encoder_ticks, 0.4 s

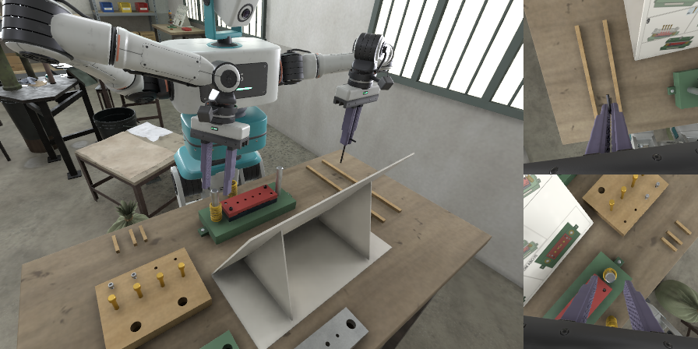R joints 126 29 -111 128 -74 80 140, 343 -133 129, 14 -16 -98, -76 -64 0, 48. L joints 109 71 -86 128 108 -103 -115, 330 287 168, 0 0 -100, 9 -100 0, 4. Torso joints 310. Base. Camera 854 -282 539, -72 39 -58, 45 89 4
3476,2383,791,3500,1206,2963,3645,48,3284,2852,1066,3503,3276,878,737,4,310,0,0,2048

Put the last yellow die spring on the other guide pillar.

3430,2301,823,3563,1227,2846,3786,48,3284,2852,1066,3503,3276,878,738,0,310,0,0,2048
